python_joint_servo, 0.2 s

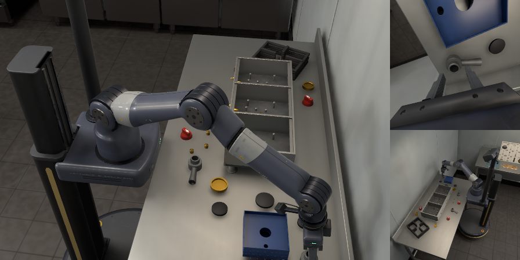R joints 27 70 38 5 64 -25, 670 -292 76, 16 0 -99, 6 100 1, 50. Torso joints 580. Base. Camera 437 -966 1095, -9 73 -67, 99 12 0
arm.servo_j([0.470, 1.219, 0.664, 0.080, 1.109, -0.441])
arm.gripper.move(0.050)
torso.move(0.580)
base.move(0.000, 0.000, 0.000)

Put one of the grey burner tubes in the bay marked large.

arm.servo_j([0.472, 1.237, 0.675, 0.085, 1.073, -0.438])
